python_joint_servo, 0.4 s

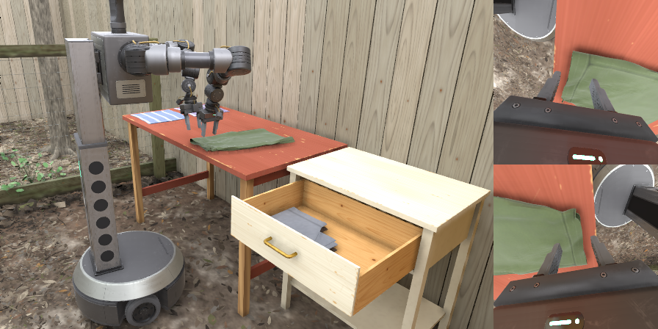R joints 92 21 -114 117 -56 -6 80, 416 -99 892, -5 20 -98, -98 -21 0, 56. L joints 89 11 -111 120 -61 -17 116, 391 38 891, 5 -20 -98, 98 21 0, 56. Torso joints 777. Base. Camera -272 -1757 1422, 45 82 -36, 88 -47 3
right.servo_j([1.605, 0.375, -1.995, 2.037, -0.978, -0.112, 1.390])
right.gripper.move(0.056)
left.servo_j([1.558, 0.200, -1.936, 2.091, -1.062, -0.291, 2.029])
left.gripper.move(0.056)
torso.move(0.777)
base.move(0.000, 0.000, 0.000)

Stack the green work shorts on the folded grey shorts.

right.servo_j([1.556, 0.366, -2.016, 1.992, -0.954, -0.144, 1.345])
left.servo_j([1.505, 0.200, -1.958, 2.040, -1.038, -0.325, 1.970])
